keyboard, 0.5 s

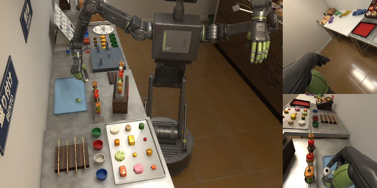R -314 1015 1386, 40 91 -11, -27 0 -96, 14, tips 15 24 125, 16 63 126, 6 44 69, -9 41 61, -21 40 56. L 503 608 1060, 0 100 0, 5 0 100, 96, tips 15 12 123, 21 -106 124, 4 -106 125, -13 -107 122, -28 -104 102. Base. Camera 1161, 2 63 78, 100 -3 0

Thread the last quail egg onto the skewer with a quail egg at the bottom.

R> d37 r47 s57 q25 x14 L> s1
